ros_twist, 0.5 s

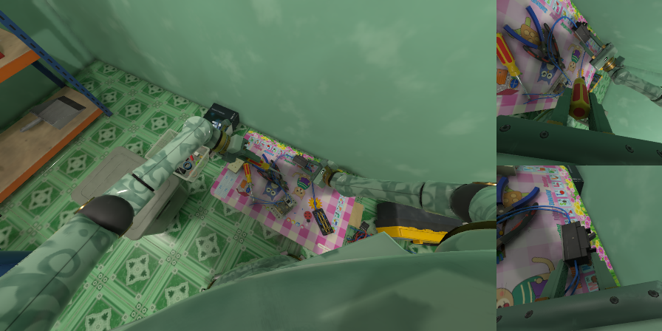R 511 -368 309, 74 18 -65, 54 -75 39, 38. L 533 -108 484, -35 -70 -63, -35 -53 78, 25. Camera 298 -17 1013, 38 -11 -92, -29 -96 0

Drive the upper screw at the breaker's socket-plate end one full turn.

right_twist: {linear: {x: -0.007, y: -0.005, z: -0.029}, angular: {x: 0.53, y: 0.19, z: -0.08}}
right_gripper: {position: 0.028}
left_twist: {linear: {x: -0.011, y: 0.027, z: -0.027}, angular: {x: -0.06, y: 0.30, z: 0.18}}
left_gripper: {position: 0.015}
